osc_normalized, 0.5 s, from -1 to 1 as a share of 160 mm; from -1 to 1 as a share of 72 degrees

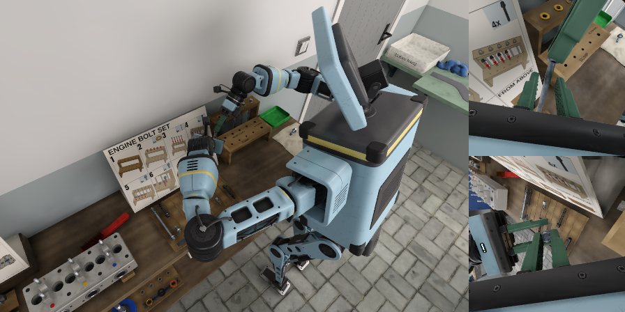R 471 205 245, -3 67 -74, 41 -67 -62, 13. L 458 240 212, 41 -66 -63, -87 -50 -5, 26. Base. Camera -86 753 1002, 42 -50 -76, -71 -70 7

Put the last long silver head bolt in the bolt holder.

[0.020, -0.026, 0.066, -0.015, -0.006, -0.007, 1.00, -0.103, 0.244, 0.018, 0.033, 0.045, 0.050, 0.62, 0.000, 0.000, 0.000]
